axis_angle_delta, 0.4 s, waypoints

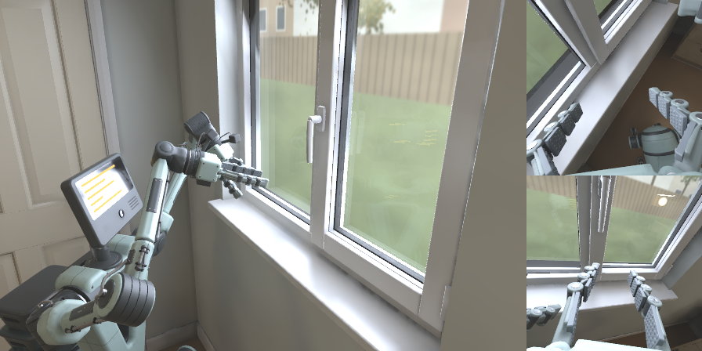R 510 84 1355, 83 46 -31, 48 -88 -1, 56. L 438 215 1267, 61 0 -79, 0 -100 0, 116. Camera 762 -812 1686, -24 91 -33, 97 25 0

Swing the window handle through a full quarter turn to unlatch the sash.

right position: 9.4 11.1 3.0; rotation: -0.49 0.87 -0.09 7.0
left position: 0.0 0.1 -0.1; rotation: -0.39 -0.82 0.42 0.5
